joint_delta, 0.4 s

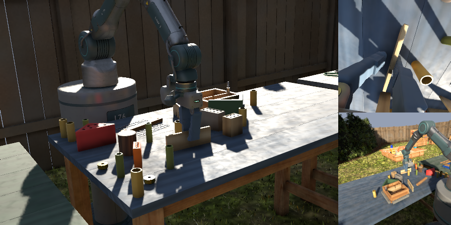R joints 10 47 91 0 42 -82, 628 -104 797, 0 0 -100, -95 31 0, 22. Torso joints 126. Base. Camera 1367 -916 1191, -68 68 -28, 71 70 -5

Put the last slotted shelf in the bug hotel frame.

R500500499500502500478 B500500500
